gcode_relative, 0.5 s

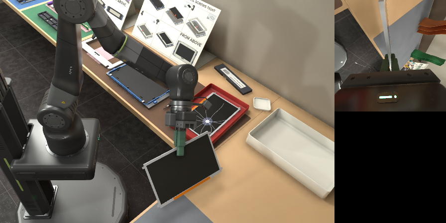R 468 -215 151, -4 -72 -69, 39 -65 66, 5. Base. Camera 370 -765 900, 7 69 -72, 100 -4 5

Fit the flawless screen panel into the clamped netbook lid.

G91 G1 X-7.8 Y134.0 Z20.1 A4.8 B0.7 C-21.2 S0.0
